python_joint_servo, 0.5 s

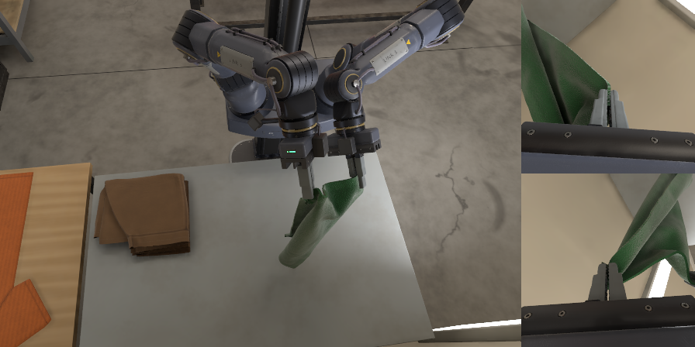R joints -7 28 39 56 -50 74 -30, 601 -89 1383, 65 14 -75, -70 49 -51, 3. L joints -8 24 42 95 -83 69 33, 546 59 1274, 80 15 -59, 31 73 60, 3. Torso joints 591. Base. Camera 856 -237 1998, -44 9 -89, 11 99 4
right.servo_j([-0.128, 0.493, 0.689, 0.978, -0.870, 1.298, -0.516])
right.gripper.move(0.003)
left.servo_j([-0.148, 0.427, 0.729, 1.653, -1.442, 1.198, 0.581])
left.gripper.move(0.003)
torso.move(0.591)
base.move(0.000, 0.000, 0.000)

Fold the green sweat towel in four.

right.servo_j([-0.023, 0.475, 0.753, 1.017, -0.809, 1.279, -0.861])
right.gripper.move(0.001)
left.servo_j([-0.109, 0.414, 0.811, 1.536, -1.281, 1.317, 0.204])
left.gripper.move(0.002)
